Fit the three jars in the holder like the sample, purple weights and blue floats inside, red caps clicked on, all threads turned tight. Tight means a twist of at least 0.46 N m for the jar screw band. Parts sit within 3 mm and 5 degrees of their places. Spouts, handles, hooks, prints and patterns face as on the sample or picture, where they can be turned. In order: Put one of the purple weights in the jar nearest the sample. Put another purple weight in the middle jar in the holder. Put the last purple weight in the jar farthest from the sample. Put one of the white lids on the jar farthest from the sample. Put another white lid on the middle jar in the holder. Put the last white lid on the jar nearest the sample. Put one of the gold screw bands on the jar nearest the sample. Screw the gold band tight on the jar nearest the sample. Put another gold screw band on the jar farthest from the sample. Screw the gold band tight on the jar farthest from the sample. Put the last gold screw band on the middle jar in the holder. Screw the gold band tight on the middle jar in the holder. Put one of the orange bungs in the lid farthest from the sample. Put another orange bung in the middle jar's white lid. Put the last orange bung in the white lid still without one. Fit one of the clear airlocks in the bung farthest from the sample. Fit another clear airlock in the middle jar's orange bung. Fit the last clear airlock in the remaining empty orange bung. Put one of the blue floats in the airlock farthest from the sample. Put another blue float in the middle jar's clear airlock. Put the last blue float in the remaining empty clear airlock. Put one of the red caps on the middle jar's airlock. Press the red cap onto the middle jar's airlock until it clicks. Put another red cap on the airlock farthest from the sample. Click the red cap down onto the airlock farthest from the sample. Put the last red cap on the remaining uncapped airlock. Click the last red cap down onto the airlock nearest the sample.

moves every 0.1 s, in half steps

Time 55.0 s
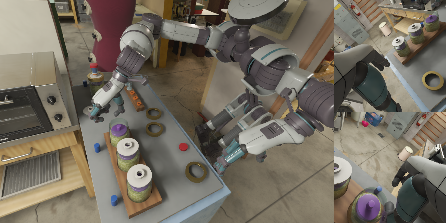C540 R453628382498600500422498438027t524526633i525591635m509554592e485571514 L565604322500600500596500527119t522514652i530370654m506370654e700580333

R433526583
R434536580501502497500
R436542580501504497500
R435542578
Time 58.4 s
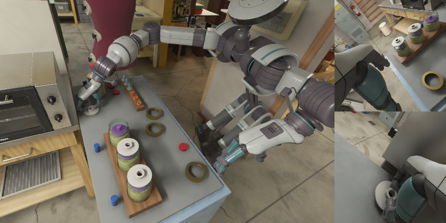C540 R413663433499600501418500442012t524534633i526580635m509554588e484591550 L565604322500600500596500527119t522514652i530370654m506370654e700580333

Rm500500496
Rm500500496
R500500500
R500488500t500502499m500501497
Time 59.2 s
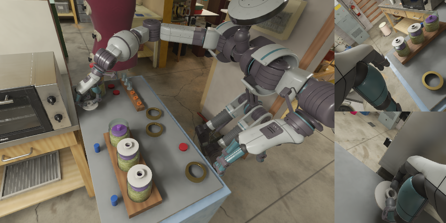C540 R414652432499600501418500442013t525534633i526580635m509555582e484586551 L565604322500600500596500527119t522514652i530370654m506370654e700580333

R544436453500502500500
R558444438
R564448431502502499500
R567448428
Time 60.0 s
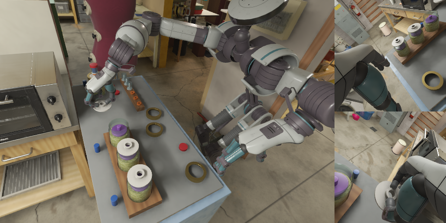C540 R441629403500600501417500444013t525534633i526580635m509555582e483572533 L565604322500600500596500527119t522514652i530370654m506370654e700580333

R569464427
R568478425500502500500
R567492428
R558498438
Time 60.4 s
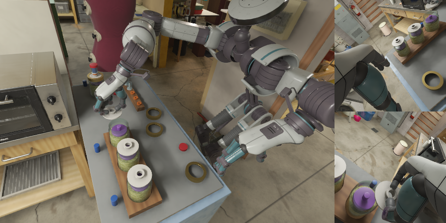C540 R456625387500600501416500445013t525534633i526580635m509555582e485568519 L565604322500600500596500527119t522514652i530370654m506370654e700580333

R546500451500502500500
R532504466
R522508479
R509506490
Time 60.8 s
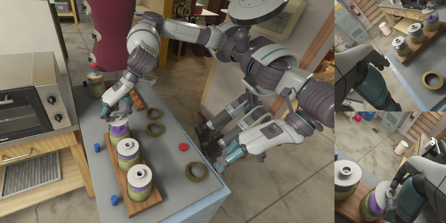C540 R463626381500600501416500446013t525534633i526580635m509555582e486568511 L565604322500600500596500527119t522514652i530370654m506370654e700580333

R503502497
hold
hold
R500510500499500503500
R498520501
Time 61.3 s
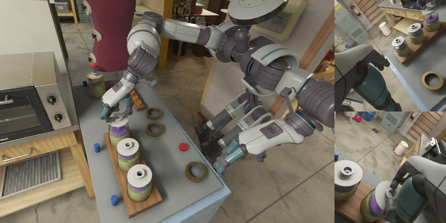C540 R463627380499600501416499446013t525534633i526580635m509555582e486568511 L565604322500600500596500527119t522514652i530370654m506370654e700580333

R498526501
R498528501501500502500
R500524500
R502516499
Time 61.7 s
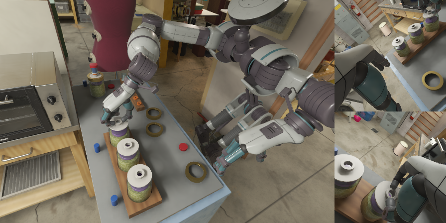C540 R462632381498600501416499446013t525534633i526580635m509555582e486571510 L565604322500600500596500527119t522514652i530370654m506370654e700580333

R502508499
hold
hold
hold
R500500500t500501499i500498499
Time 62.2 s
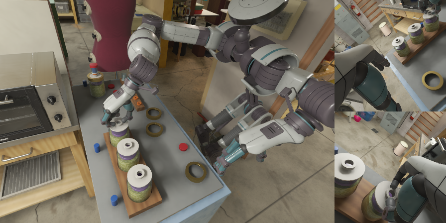C540 R462633381498600501416498446013t525534633i526580635m509555582e486572510 L565604322500600500596500527119t522514652i530370654m506370654e700580333

Rt500500501i500499500
Rt500499500i500501500
Rt500499500
Rt500499500i500501500
R500496500t500498500i500501500
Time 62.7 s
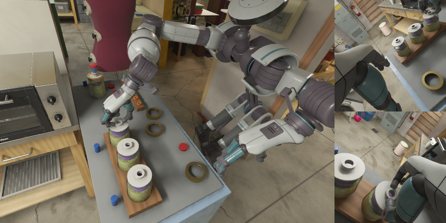C540 R462633381498600501416498446015t525533634i526581635m509555582e486572511 L565604322500600500596500527119t522514652i530370654m506370654e700580333

R500478500t500494501i499506500m500500501
R500458500t500491501i499510500m500499505
R500448500t500494500i499508500m500500507
R501454502t499498499m500500507
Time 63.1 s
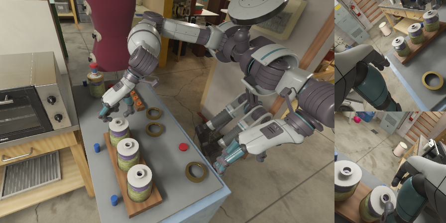C540 R462626381498600501416498446027t525525634i525590636m509554586e486568511 L565604322500600500596500527119t522514652i530370654m506370654e700580333

R500472500t500501499m500500506
hold
hold
Rm500500501
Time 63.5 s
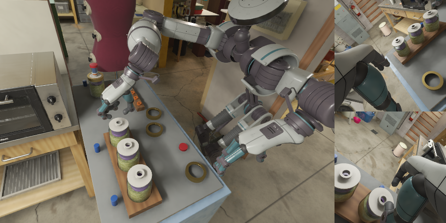C540 R462622381498600501416499446026t524526633i525591636m509554592e486566511 L565604322500600500596500527119t522514652i530370654m506370654e700580333

hold
Rt500498505i499504506m499500506
Rt500488515i501516516m499502525
Rt500474519i502530518m498528550
Rt498466513i505532510m500567553
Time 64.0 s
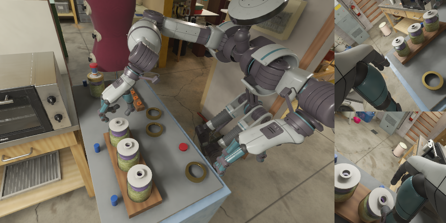C540 R462622381498600501416498446049t525513648i525609652m507558620e486566511 L565604322500600500596500527119t522514652i530370654m506370654e700580333

Rt499474504i506517503m501564534
Rt498487499i507506499m503548510
Rt498495498i505502499m502521500
Rm501510500
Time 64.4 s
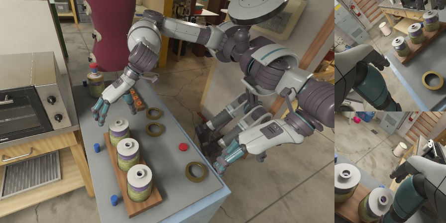C540 R462622381498600501416498446118t522488652i533627654m509627654e486566511 L565604322500600500596500527119t522514652i530370654m506370654e700580333

Rt499498500
Ri500501500
Li501500500
Li502500500m502500500
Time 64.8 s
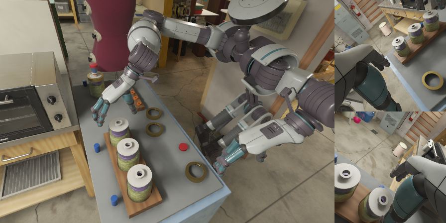C540 R462622381498600501416498446119t521486652i534630653m509630655e486566511 L565604322500600500596500527119t522514652i530370654m506370654e700580333

Li503500500m503500500
hold
hold
hold
Li501500500
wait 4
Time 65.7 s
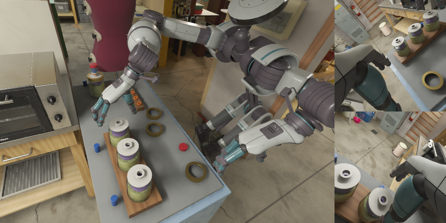C540 R462622381498600501416498446119t521486652i534630653m509630655e486566511 L565604322500600500596500527119t522514652i534371654m509370654e700580333

hold
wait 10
R501484504494506496500t500506501i500494501m500498500 L493516509500502500500t500498501i500505501m500502500
R503470507489512493500t500509501i500491501m500494500 L484536521500504500500t500495501i500508501m500506500
R503476514482518492500t500509501m500491500 L477554534500506500500t500492501m500509500
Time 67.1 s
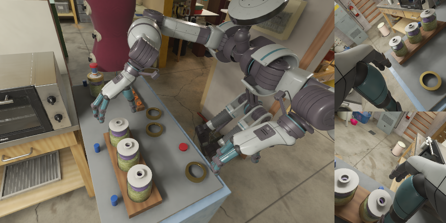C540 R463618381500600495413498451111t521493653i534622655m509627655e486565512 L563610325500600500597500525115t522511652i534377655m509374654e700580333

R504494518479522489500i500496500m500495500 L471566541500508500500i500505500m500505500
R503504518476522488500m500495500 L466580547500510500500i500503500m500505500
R504508516475524490500 L463586550501510502500e477500485
R508510514475524490500 L462590553501510502500m500503500e467504480
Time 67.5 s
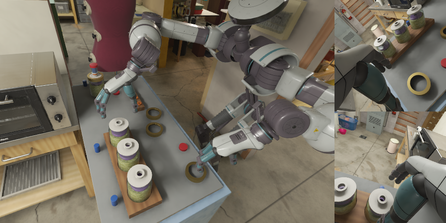C540 R464619384505598479406498466104t521496653i534620655m509621654e484570521 L556625334500600500598500519104t522505654i534381655m509380654e696579330

R509510514475524490500 L461588551499510503500e464500477
R508514516476524492500 L466582547501510502500t500500499e462506478
R506510517474524495500 L469572544501508502500t500499500i500501500m500502500
R508514516475522497500 L479560534500506500500t500494501i500504500m500504500
